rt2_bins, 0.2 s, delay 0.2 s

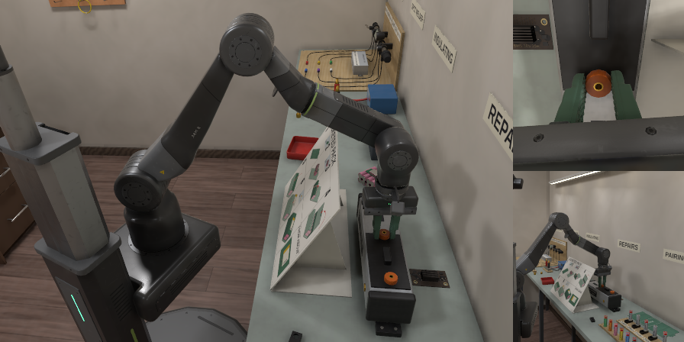R 254 -554 117, 0 0 -100, -46 89 0, 25. Base. Camera -488 -692 787, 70 45 -56, 51 -86 -6

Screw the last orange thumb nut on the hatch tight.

0 128 128 128 128 128 40 255 128 128 128
